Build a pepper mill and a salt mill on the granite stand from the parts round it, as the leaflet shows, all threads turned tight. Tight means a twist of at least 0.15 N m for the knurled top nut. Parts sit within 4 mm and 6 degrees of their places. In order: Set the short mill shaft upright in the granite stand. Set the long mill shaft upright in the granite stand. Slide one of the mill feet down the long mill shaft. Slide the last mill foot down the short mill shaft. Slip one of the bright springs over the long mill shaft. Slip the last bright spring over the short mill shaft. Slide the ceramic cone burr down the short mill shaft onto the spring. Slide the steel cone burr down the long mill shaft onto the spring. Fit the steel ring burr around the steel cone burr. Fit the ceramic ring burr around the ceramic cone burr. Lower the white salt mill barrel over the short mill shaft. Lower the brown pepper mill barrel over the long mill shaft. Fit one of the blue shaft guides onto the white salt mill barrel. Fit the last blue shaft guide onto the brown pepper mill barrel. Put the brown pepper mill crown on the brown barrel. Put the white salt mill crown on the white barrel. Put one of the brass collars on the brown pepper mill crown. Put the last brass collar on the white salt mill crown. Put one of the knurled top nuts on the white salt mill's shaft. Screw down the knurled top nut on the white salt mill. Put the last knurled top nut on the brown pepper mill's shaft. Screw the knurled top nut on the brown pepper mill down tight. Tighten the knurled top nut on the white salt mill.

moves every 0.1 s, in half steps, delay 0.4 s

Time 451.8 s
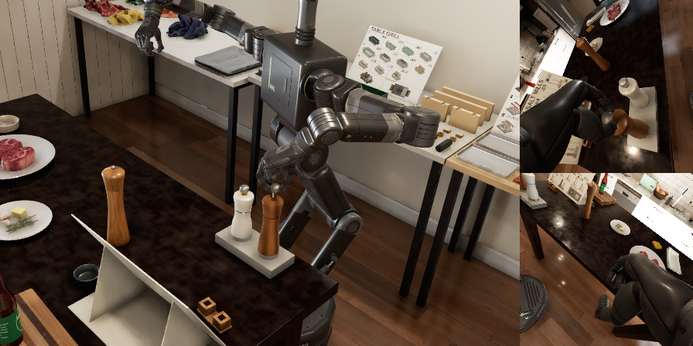C533 R415693747523597489458500409015t517526607i518568607m506544574r490540566l479539560e471676814 L521706556499600499598501480017t516470624i524440625m506437625r490457556l478459551e613669580

L499504498t500484495m500508497
hold
L499500498
L499494498
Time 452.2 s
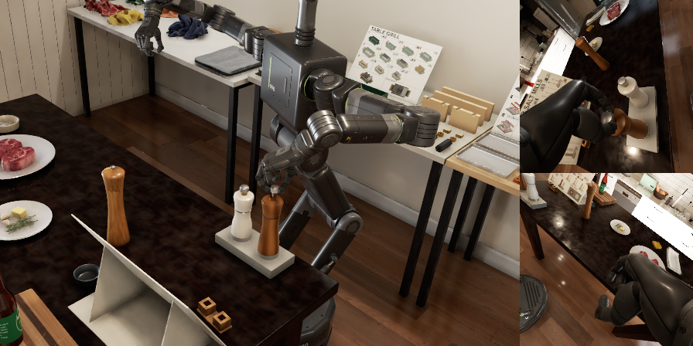C533 R415693747523597489458500409015t517526607i518568607m506544574r490540566l479539560e471676814 L521707556499600500598501480016t516470624i524441625m506438624r490457556l478459551e613669580

L497492499
L493494498t499488496i499505498m499507497
L494500500t499490498i499503499m499506498
L496508499m500506498
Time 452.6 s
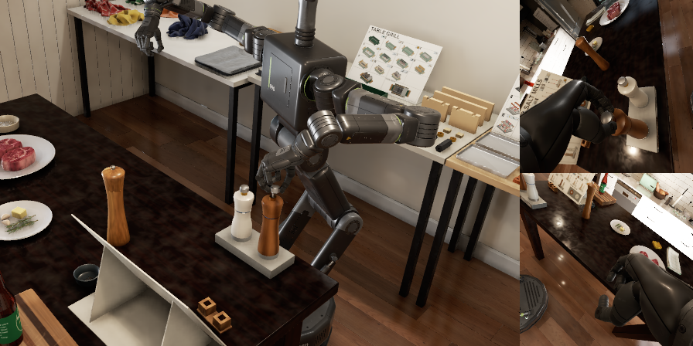C533 R415693747523597489458500409015t517526607i518568607m506544574r490540566l479539560e471676814 L521707556499600500598501480016t516470624i524441625m506437624r490457556l478459551e613669580

L498510501t499490497
hold
hold
hold
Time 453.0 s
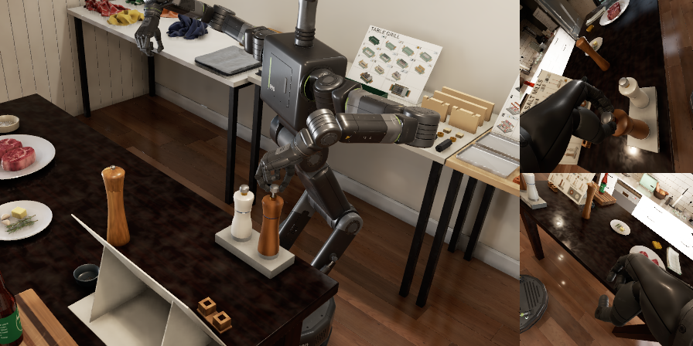C533 R415693747523597489458500409015t517526607i518568607m506544574r490540566l479539560e471676814 L520707556499600500598501480017t515470624i523441625m506437625r490457556l478459551e613669580

L499502498
L499504498
L499506498
L500506500
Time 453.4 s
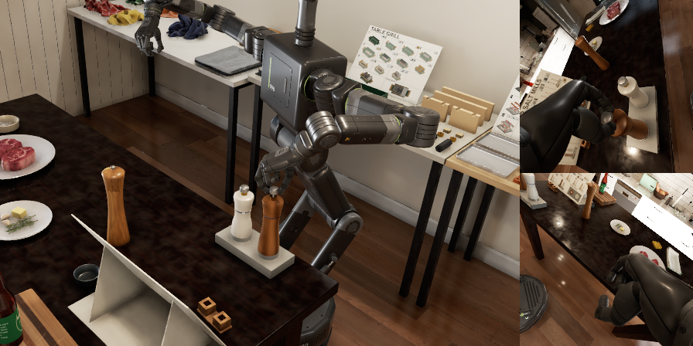C533 R415693747523597489458500409015t517526607i518568607m506544574r490540566l479539560e471676814 L520708556499600500598501480017t514470624i523440625m506437625r490457556l478459551e613669580

hold
hold
Lt501488497i500504499m499508497
Lt501486496m499508496
